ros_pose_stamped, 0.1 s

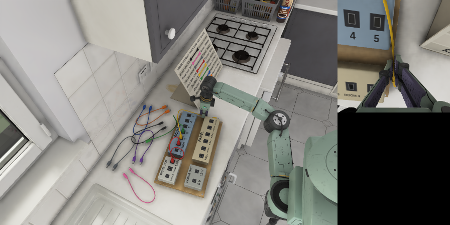R 654 -425 41, 5 0 -100, 12 -99 0, 3. Base. Camera 494 448 1197, 24 -57 -79, -94 -32 -6
pose: {position: {x: 0.6539, y: -0.4249, z: 0.0410}, orientation: {x: -0.998, y: -0.062, z: -0.023, w: 0.000}}
gripper: {position: 0.0028}
base: {forward: 0.0000, left: 0.0000, turn_left: 0.000}

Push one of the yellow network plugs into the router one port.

pose: {position: {x: 0.6513, y: -0.4354, z: 0.0707}, orientation: {x: -0.998, y: -0.063, z: -0.023, w: 0.000}}
gripper: {position: 0.0000}
